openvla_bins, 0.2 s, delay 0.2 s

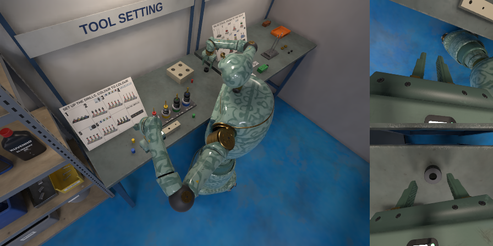R 186 -486 1565, -8 55 83, 79 54 -29, 66. L -148 130 898, -7 56 83, 71 -55 43, 24. Base. Camera 1069, 7 -55 -83

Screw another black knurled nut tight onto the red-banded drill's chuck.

129 134 135 128 129 127 152 128 128 128 128 128 128 55 128 128 128
